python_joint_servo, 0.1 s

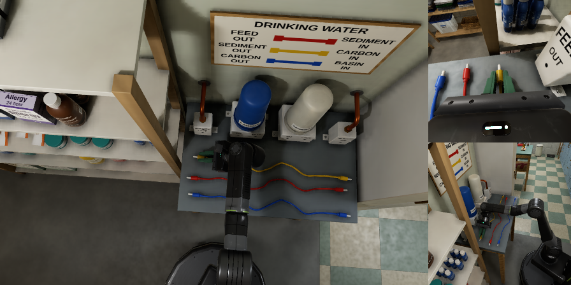R joints -24 36 56 52 88 -90, 532 357 23, -30 73 -62, 93 37 0, 14. Torso joints 175. Base. Camera 339 200 1295, 20 11 -97, 48 -87 0
arm.servo_j([-0.418, 0.627, 0.970, 0.905, 1.530, -1.568])
arm.gripper.move(0.014)
torso.move(0.175)
base.move(0.000, 0.000, 0.000)

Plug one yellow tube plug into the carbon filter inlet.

arm.servo_j([-0.418, 0.579, 0.983, 0.901, 1.479, -1.492])
arm.gripper.move(0.000)
